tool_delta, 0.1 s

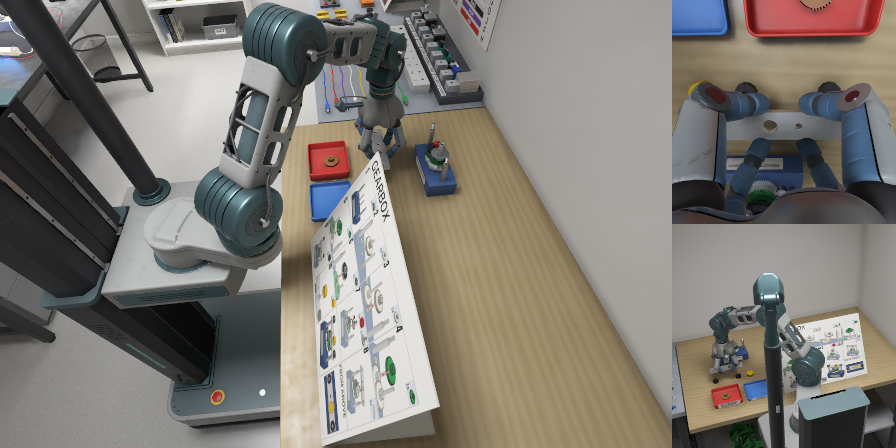R 80 631 729, 0 100 0, 65 0 76, 48, tips 0 -33 156, 34 0 157, 0 34 157, -34 0 157. Base. Camera 1553, -4 80 60, 100 5 0

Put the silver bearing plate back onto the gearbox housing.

R469515466500500500485t500511496i483500493m500483493r517500493 B500500500
